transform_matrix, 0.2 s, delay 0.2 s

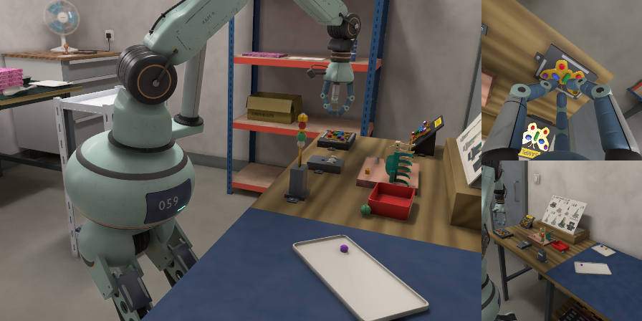R 188 546 909, 0 0 -100, -34 94 0, 18, tips 0 -17 146, 15 9 146, -14 8 146. Base. Camera 773 -633 1172, -60 73 -32, 77 64 2
matrix: -0.939 -0.343 -0.003 0.188 -0.343 0.939 -0.005 0.546 0.004 -0.003 -1.000 0.909; gripper: 0.018; thumb: 0.000 -0.017 0.146; index: 0.015 0.009 0.146; middle: -0.014 0.008 0.146
base: 0.000 0.000 0.000

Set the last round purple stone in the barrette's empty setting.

matrix: -0.939 -0.343 -0.004 0.235 -0.343 0.939 -0.009 0.461 0.007 -0.007 -1.000 0.931; thumb: 0.000 -0.016 0.146; middle: -0.015 0.008 0.146
